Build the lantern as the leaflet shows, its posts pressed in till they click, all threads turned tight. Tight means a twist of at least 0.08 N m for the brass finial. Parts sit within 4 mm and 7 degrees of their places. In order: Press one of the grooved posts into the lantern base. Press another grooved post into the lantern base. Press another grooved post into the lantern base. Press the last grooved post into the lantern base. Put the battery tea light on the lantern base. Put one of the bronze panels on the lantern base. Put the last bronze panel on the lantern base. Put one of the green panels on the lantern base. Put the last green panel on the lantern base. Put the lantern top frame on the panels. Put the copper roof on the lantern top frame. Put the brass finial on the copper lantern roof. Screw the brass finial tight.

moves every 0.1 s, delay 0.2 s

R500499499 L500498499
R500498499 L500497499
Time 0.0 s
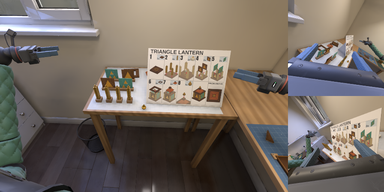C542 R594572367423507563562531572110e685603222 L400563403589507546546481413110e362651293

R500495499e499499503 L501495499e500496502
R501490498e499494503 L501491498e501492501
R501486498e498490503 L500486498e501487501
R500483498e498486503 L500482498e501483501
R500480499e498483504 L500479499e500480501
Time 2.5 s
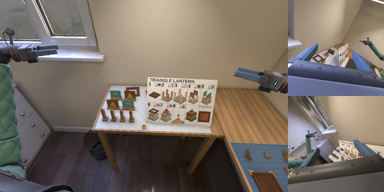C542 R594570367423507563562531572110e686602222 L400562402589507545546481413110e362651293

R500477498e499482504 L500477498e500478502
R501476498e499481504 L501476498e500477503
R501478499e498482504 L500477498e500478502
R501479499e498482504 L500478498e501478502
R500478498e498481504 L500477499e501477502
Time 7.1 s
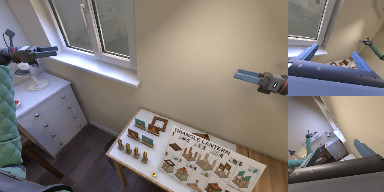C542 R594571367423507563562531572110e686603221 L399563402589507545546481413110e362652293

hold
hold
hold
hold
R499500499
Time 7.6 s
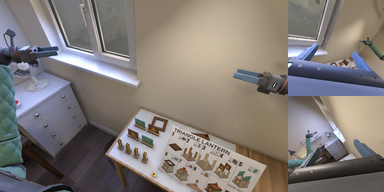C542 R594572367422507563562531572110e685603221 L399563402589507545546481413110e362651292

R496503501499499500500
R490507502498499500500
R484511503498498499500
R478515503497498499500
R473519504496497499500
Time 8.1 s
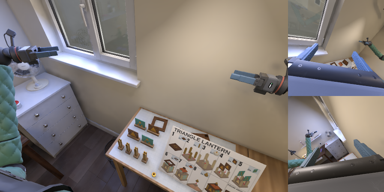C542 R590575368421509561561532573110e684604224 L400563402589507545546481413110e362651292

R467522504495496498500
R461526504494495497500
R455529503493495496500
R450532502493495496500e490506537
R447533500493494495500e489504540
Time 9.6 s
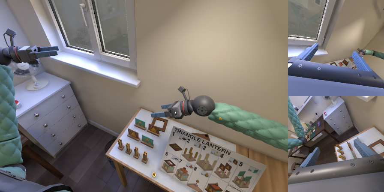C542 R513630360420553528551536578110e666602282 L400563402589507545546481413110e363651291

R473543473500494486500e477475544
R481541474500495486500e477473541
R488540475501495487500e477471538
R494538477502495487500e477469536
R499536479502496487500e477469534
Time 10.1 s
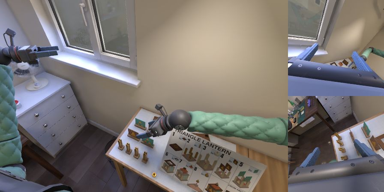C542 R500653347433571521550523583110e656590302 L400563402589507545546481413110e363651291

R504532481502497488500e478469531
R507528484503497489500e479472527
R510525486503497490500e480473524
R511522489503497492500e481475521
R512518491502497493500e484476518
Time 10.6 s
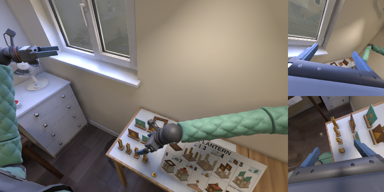C542 R501670339447582521549509587110e646577315 L400563402589507545546481413110e363651291

R512514493502498494500e485480515
R510511494502498495500e487485512
R507507495501499496500e490488510
R505504497e492492507
R503501497e494494505
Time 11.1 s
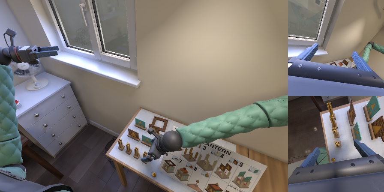C542 R507678336455586523546501589110e641569320 L400563401589507545546481413110e363651291

hold
hold
R500499499501500500500
R500499499501500500460
R500502499500500500460
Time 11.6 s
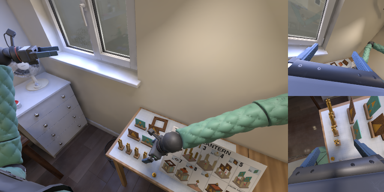C542 R507679336455587523546500589110e641568321 L400564401589507545546481413110e363652291

R500506498500500500460e500510499
R500509498500500500460e501518496
R501510498501500500477e502519495
R501510499e502518495
R501510498e501520494
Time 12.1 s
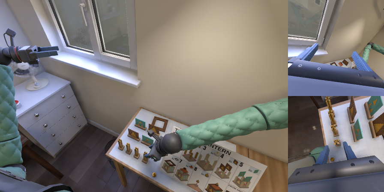C542 R507682336456587523546500589044e642573319 L400563401589507545546481413110e363651291

R499511499e502524492
R497513500e498523495
R493518502e490521501
R490522504
R488524506
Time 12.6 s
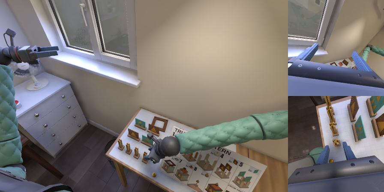C542 R505689336456586523546500589044e642586315 L400563402589507545546481413110e363651291

R488522505
R491517504
R494512502e487506507
R498505501e491500506
R499501499e494500504
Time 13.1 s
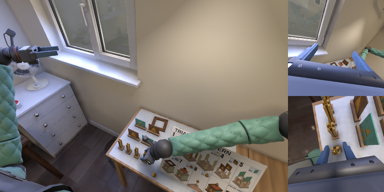C542 R500700339456587523546499589044e636595317 L400563401589507545546481413110e363651291

Re496499503
R500499498500500500460
R501498499500500500460
R501499499500500500460
R501499499500500500469
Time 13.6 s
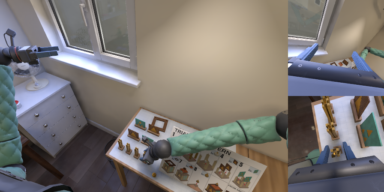C542 R500701339456587523546500589031e635595317 L400564401589507545546481413110e363652291

hold
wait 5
R501498498
hold
hold
R501488498
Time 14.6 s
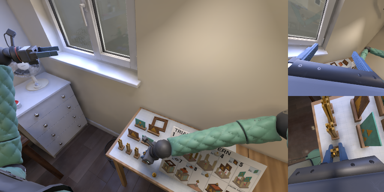C542 R500701339456586523546500589018e636595317 L400564402589507545546481413110e363652291

R501476498
R501461499e503471509
R501451500e503462511
R503445501500501500500e505458509
R505444503500502500500e507457506
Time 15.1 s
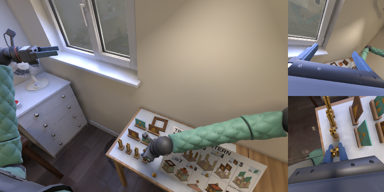C542 R500687339456586524546499589018e638585319 L400563401589507545546481413110e363651291

R508443506500503500500e508455504
R510444508500504500500e510456501
R515447512500506500500e511458497
R520450518500508500500e513460493
R528461525500512500500e516471488
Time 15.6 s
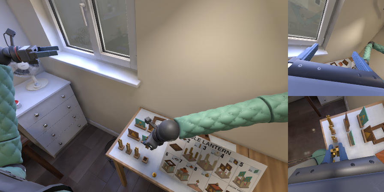C542 R505658344457587527552499585018e645564319 L400563401589507545546481413110e363651291

R535472531500515500500e519482484
R540488535500517500500e520492483
R543498537501519500500e517500484
R546506536501519500500e517508483
R547508532500519500500e516511483
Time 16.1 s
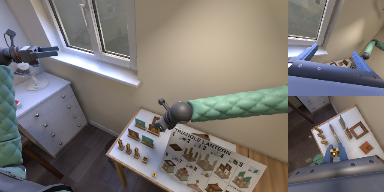C542 R523648361466587537573500568018e655555310 L400564402589507545546481413110e363652291

R549507529500519500500e516511482
R551508525501520500500e516508482
R553508521501520500500
R554508518500519500500
R556507514500519500500e516507479
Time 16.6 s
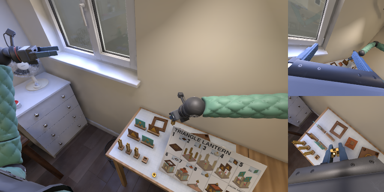C542 R548652376480586546592500539018e665559298 L400563401589507545546481413110e363651291

R556508511501519500500e514506480
R556513509501518499500e513511480
R553520507500517499500e510515483
R544528505500514500500e505518489
R536533504500512500500e501520494
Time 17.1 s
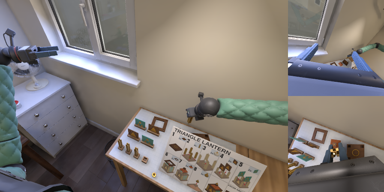C542 R576659382497586550600500507018e674564286 L400563402589507545546481413110e362651291

R526539502500509500500e497524499
R520541502501506500500e495525501
R513542501501504500500e493527503
R508542499e491527505
R504535498500501500500e490521508
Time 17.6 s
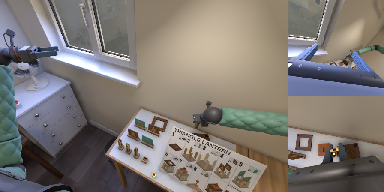C542 R590679384504586550600500492018e674576283 L400563402589507545546481413110e362651291

R501523499
R500511499
hold
R501499498
hold
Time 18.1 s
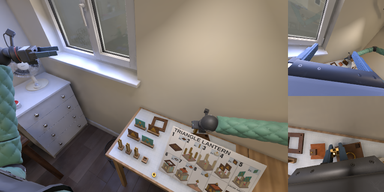C542 R590691384504586550600500491018e672582284 L400563402589507545546481413110e362651291

R501500499
R500507499500501500500
R499514499
R499516499
R500513499500500500500e493506508
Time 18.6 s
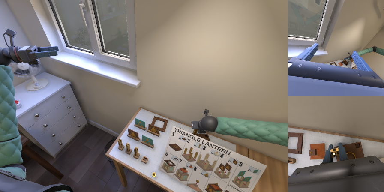C542 R590694384505586550600500491018e671585284 L400563402589507545546481413110e363651291

R500511498e493505508
R500509499
R501509499
R501508500
R501508500
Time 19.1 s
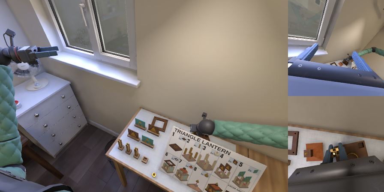C542 R590700384505587550600500491018e669587285 L400563402589507545546481413110e363651291

R501510500500500500500
R501511500
R501510500
R501506499
R501501499
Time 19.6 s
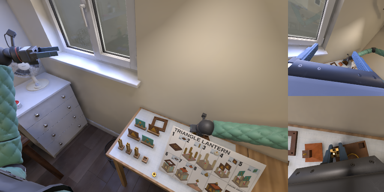C542 R591702386505586550600500490018e669589287 L400564402589507545546481413110e363652293

R501497498
R501494498
R500493497
hold
hold
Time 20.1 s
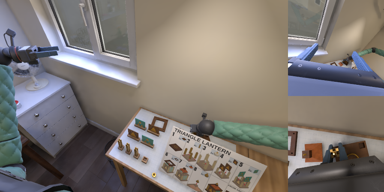C542 R590701384505587550600500490018e669588284 L400563402589507545546481413110e362651291

hold
hold
R501502499e495499508
R501505499500500500520
R501503499
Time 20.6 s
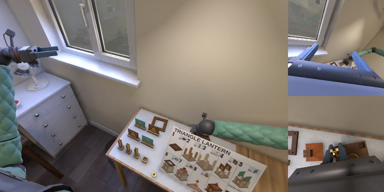C542 R590701384505587550600500490018e669588285 L400563402589507545546481413110e363651291

hold
hold
R500498498
R500490495
R499479491
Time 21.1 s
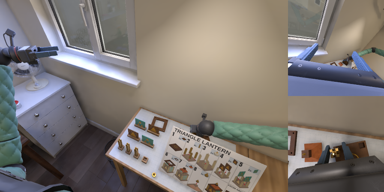C542 R590702384505587550600500490038e669588285 L400563402589507545546481413110e363651291

R499465486e509482495
R495456483500499500500e510476495
R483454488499496500500e503475505
R470459497497492499500
R458469508496489499500
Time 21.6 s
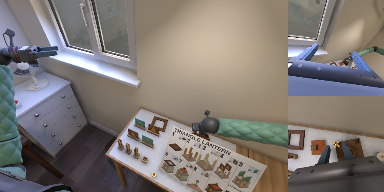C542 R587685379504587550600500493038e673579282 L400563402589507545546481413110e362651292

R452482516496487499500e475487540
R449489521497486500500e468490545
R449492521497486500500e465491545
R449496516496485499500e464495542
R447495512496484499500e462494541
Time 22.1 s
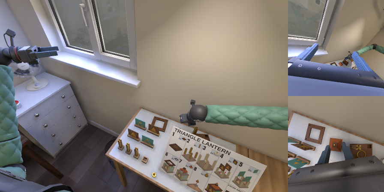C542 R563675387495590544599498515038e662572300 L400564402589507545546480413110e363651291

R446495505496483499500e460494539
R445495498496482498507e462494535
R446495490496482498500e462496532
R449496482496482498500e466496527
R452496474496482498500e468495524
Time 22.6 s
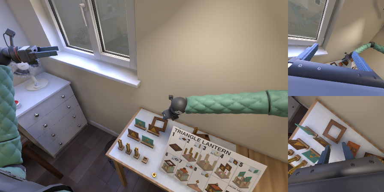C542 R537674389486593535591497542045e647568315 L400563401589507545546481413110e363651291

R454495467496482498500e469495522
R459495462496483498500e472494519
R462495458497483497500
R466496454497484497500
R469497452497485498500e477500513
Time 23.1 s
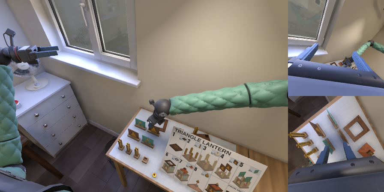C542 R511672372481596522570498571045e630564328 L400563401589507545546481413110e363651291

R471499451497486498500e474499514
R474503452497487497500e475503513
R476513457497488498500e473511512
R480522467498491499500
R488526479499494499500
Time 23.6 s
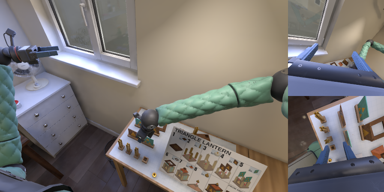C542 R496674348481598512550499586045e619565334 L401564401589507545546481413110e363651291

R495521491
R499510497
R500503498
hold
hold
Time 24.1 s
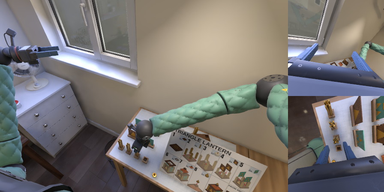C542 R492683343482598510546499589045e615572335 L401564401589507545546481413110e364651291

R499507499
R497517501
R496526502e487519502
R495528502e486520502
R495528502e487521501
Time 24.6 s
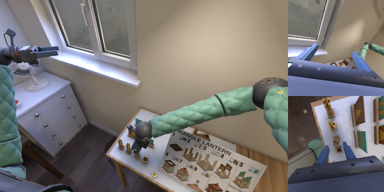C542 R491689344482598510545499589045e612576336 L401563401589507545546481413110e363651291

R496524501e488519500
R497518500500500500500
R498512499
R500505499
hold
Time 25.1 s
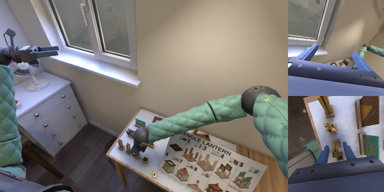C542 R489702345482598510546500589045e608585335 L401564401589507545546481413110e364651291

R501499499500500500460
R500499499500500500460
R500498499500500500460
R501498499500500500468
hold
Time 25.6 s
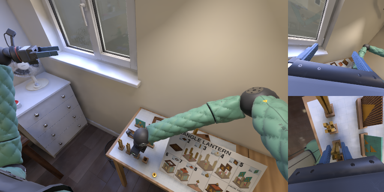C542 R489702345482598510546500589022e608585335 L401564401589507545546481413110e364651291

hold
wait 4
R500488499
R501476499
R502461499500501500500e506475504
R504451500e508467504
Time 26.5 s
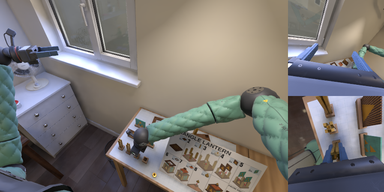C542 R489699345482598509546500589018e609582335 L401564401589507545546481413110e364651291

R507445503500502500500e510461503
R512444506500503500500e516462499
R520447510500506500500e521463495
R527452514500508500500e526466491
R534460520500510500500e531471487
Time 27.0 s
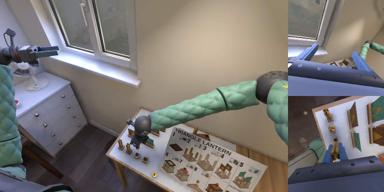C542 R492676347482598510548500588018e615567336 L401563401589507545546481413110e364651291

R540470523500511500500e532479484
R545480526500513500500e532485483
R548489528500514500500e531492481
R551496527500515500500e530498480
R552499524500515500500e528499480
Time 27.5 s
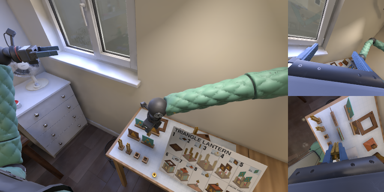C542 R512657359484598514566500575018e635551326 L401563401589507545546481413110e363651291

R555500521500515500500
R555500516500515500500
R556501511500516500500e529501475
R557500507501516499500e528501474
R557500502501516499500e527500473
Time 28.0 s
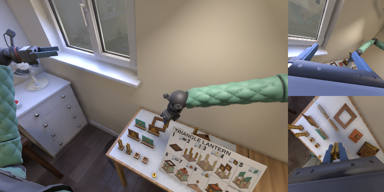C542 R540658371488598517584501555018e653551312 L400564401589507545546481413110e363652291

R557500497500516500500e528500470
R558500492500516500500e530500466
R557501487500515500500e529503464
R556500484500515500500e526502464
R556501482500515499500e525502463
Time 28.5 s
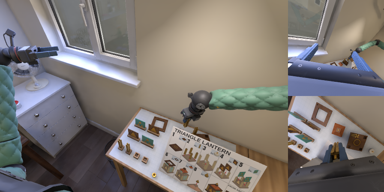C542 R569659371494598520596500528018e669550293 L400564401589507545546481413110e363652291

R555506480500514499500e523505463
R551510480500513500500e520506465
R547520481500513500500e516511469
R541530483500511500500e510516479
R530536487500508500500
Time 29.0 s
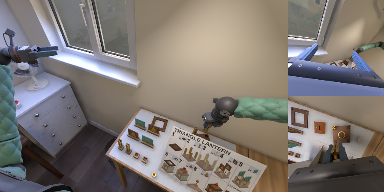C542 R597662362499598521600500503018e682552272 L400564402589507545546481413110e363652291

R521540490500506500500
R514542494e497523504
R509543495500502500500e494521510
R505535497
R503525498
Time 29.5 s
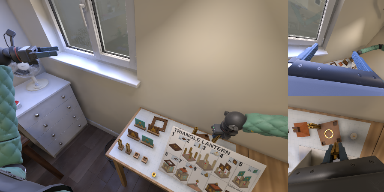C542 R609680358502598521600500491018e683560269 L399563402589507545546481413110e362651292

R500512498
hold
hold
hold
R501507500
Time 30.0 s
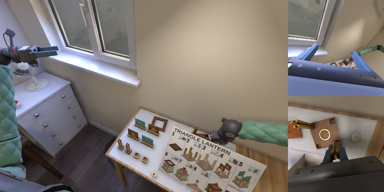C542 R610692357502598521600500491018e682566270 L400563402589507545546481413110e362651292

R501515501
R501517500
R501513500501500499500e494507510
R501511499
R500509499
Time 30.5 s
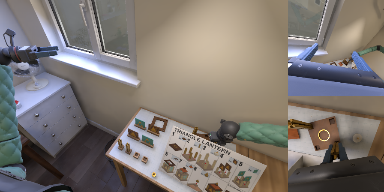C542 R611698357502598520600500491018e680570272 L400563402589507545546481413110e362651292

R500509498
R500508499
R501509500
R501510500
R501511499
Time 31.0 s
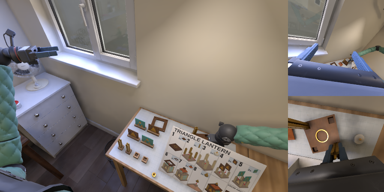C542 R610702358502598521600500491018e680572274 L400563402589507545546481413110e362651292

R501510499
R501505499
R501500498
R501496498
R501493498e498496505
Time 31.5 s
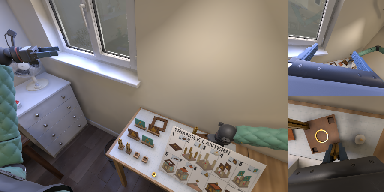C542 R611703358502598522600500491018e680573274 L400564403589507545546481413110e363652293

R501492498e498496505
Re498499504
hold
hold
hold
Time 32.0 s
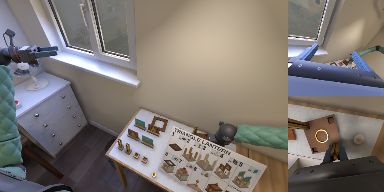C542 R611701357503598521600499491018e680571273 L399563402589507545546481413110e362651291

R500502499
R500505499500500501520
R500504499
hold
R501500498
